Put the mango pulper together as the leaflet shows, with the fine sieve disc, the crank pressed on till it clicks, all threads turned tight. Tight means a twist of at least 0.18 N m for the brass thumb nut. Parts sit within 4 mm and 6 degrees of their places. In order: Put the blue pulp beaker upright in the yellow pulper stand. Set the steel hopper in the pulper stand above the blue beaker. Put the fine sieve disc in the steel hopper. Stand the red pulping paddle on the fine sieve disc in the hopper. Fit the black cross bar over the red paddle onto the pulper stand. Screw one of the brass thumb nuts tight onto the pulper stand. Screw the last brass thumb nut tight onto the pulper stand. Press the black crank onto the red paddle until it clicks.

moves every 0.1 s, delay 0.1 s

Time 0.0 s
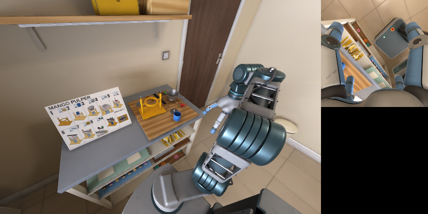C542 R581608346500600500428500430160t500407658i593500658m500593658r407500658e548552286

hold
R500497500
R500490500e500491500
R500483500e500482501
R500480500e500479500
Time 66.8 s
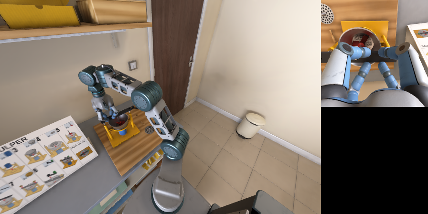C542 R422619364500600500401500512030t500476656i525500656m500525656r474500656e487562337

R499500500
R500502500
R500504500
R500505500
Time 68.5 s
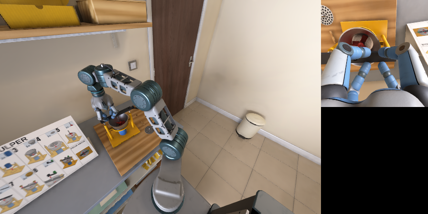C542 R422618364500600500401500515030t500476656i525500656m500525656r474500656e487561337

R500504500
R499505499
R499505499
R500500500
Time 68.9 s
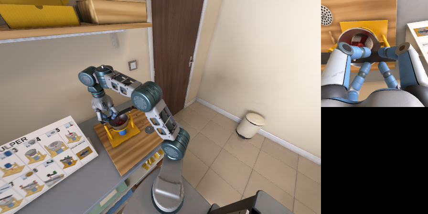C542 R422620364500600500401500515030t500476656i525500656m500525656r474500656e487563337

hold
hold
hold
hold
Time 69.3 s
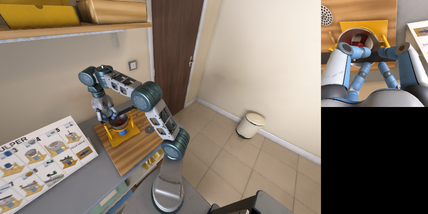C542 R422620364500600500401500515030t500476656i525500656m500525656r474500656e487563337

hold
R500499500
R500497500
R500496500
R500497500
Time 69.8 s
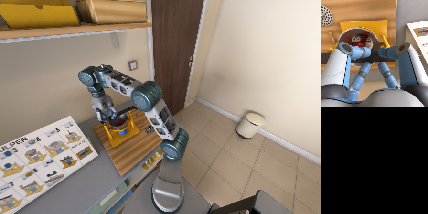C542 R422619364500600500401500515030t500476656i525500656m500525656r474500656e487562337

hold
R501502500
R500504500
R500505499
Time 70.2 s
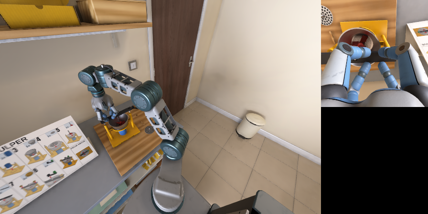C542 R422620364500600500401500515030t500476656i525500656m500525656r474500656e487562337

R499504500
R500500500
hold
hold
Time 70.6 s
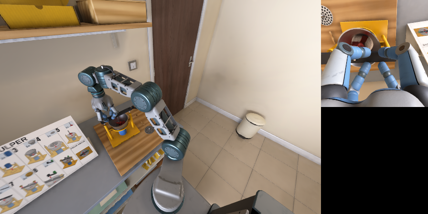C542 R422619364500600500401500515030t500476656i525500656m500525656r474500656e487563337

hold
hold
hold
R500499500
R500497500
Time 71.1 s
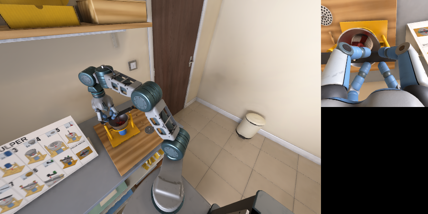C542 R422620364500600500401500515030t500476656i525500656m500525656r474500656e487563337

R500496500
R500497500
hold
R500502500
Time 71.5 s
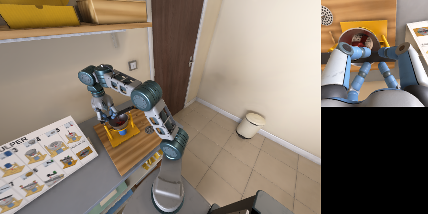C542 R422619364500600500401500515030t500476656i525500656m500525656r474500656e487562337

R500504500
R500505500
R499505500
R500500500
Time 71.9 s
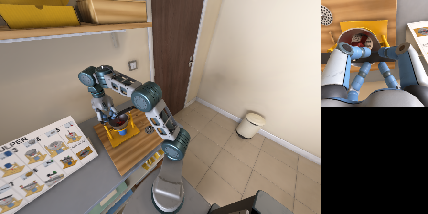C542 R422620364500600500401500515030t500476656i525500656m500525656r475500655e487563338

hold
hold
hold
hold
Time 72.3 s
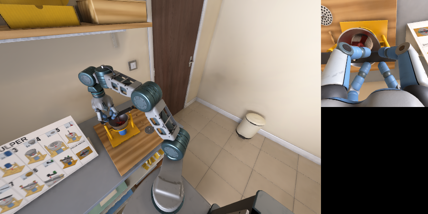C542 R422620364500600500401500515030t500475656i525500656m500525656r475500655e487563337

hold
R500498499
R500496500
R500496500
hold
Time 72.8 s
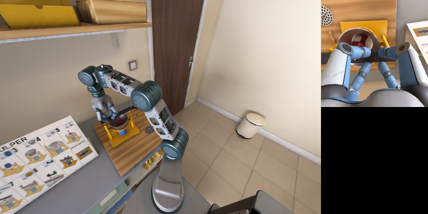C542 R422619364499600500401500515030t500475656i525500656m500525656r475500655e487562337

R500500500
R500502500
R500504500
R500505500
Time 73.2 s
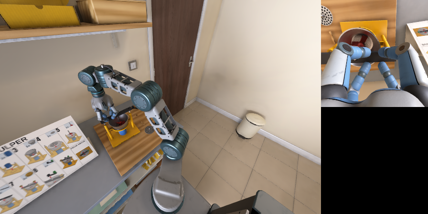C542 R422619364500600500401500515030t500475656i525500656m500525656r475500655e487562337

R499505500
R500500500
hold
hold
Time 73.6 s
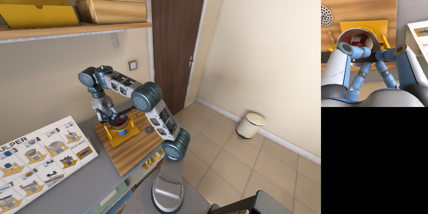C542 R422620364500600500401500515021t500475656i515500652m500515652r475500655e487563337

Ri500500501m500499500
hold
hold
R500498500
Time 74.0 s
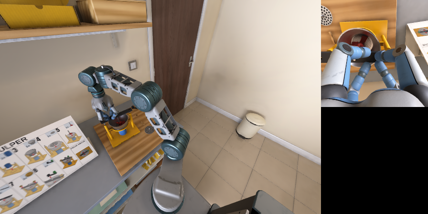C542 R422620364500600500401500515019t500475656i514500652m500513652r475500655e487563337

R500496500500498500500
R500496500
R501498500501498499500
R501500501
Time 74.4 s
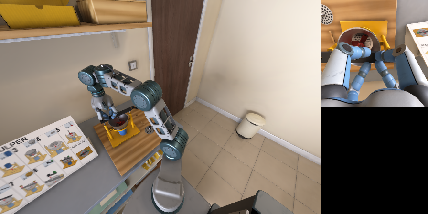C542 R422619364500600500401500513019t500475656i514500652m500513652r475500655e487562337

R501503500
R499505500
R499505500
R499505500
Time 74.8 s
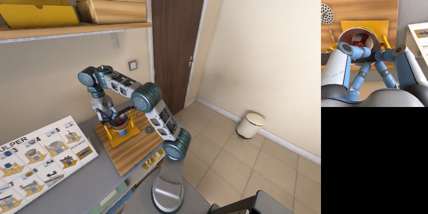C542 R422620364500600501401500512019t500475656i514500652m500513652r475500655e487564338

R499505499
R500505499
R500505500
R500504500
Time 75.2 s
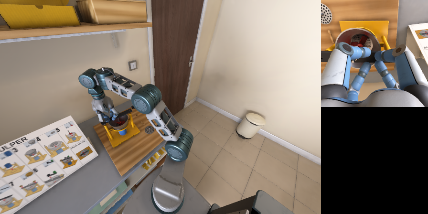C542 R422622364500600501401500512019t500475656i514500652m500513652r475500656e487566338

R500505500
R500505500
R500505500
R500505500
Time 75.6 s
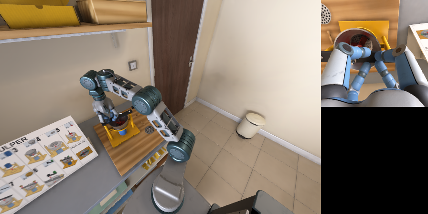C542 R421624364500600500401500512019t500475656i514500652m500513652r475500656e487568339

R500505500
R500505500
R500505500
hold
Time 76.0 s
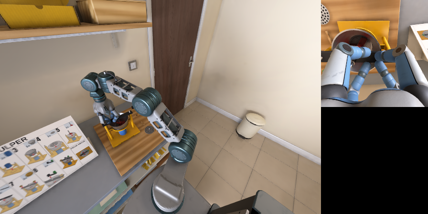C542 R422627364500600500401500512019t500475656i514500652m500513652r475500656e487571339

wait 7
Ri501500499m500502500r508500496
Rt500499499i508500502m500509503r502500499
Rt500491501i518500504m500519505r493500501
Rt500488502i521500505m500521505r488500502
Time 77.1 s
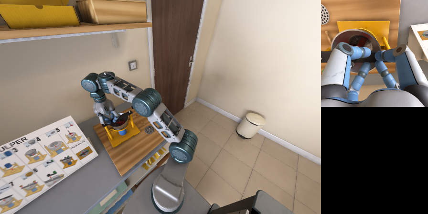C542 R421627364500600500401500512022t500475656i516500652m500516652r474500655e486571339

Rt500489502i520500504m500520504
Ri514500503m500514503
Rt500498500i505500501m500505501
Ri500500501m500500501
